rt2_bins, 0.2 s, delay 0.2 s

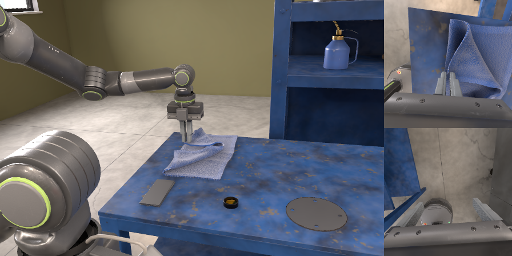R 641 -234 114, 0 0 -100, 0 -100 0, 110. L 494 556 32, 0 0 -100, 100 3 0, 7. Camera 830 -433 453, -29 89 -35, 96 29 -4

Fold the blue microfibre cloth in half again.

0 128 128 128 128 128 128 0 130 130 132 128 128 130 246
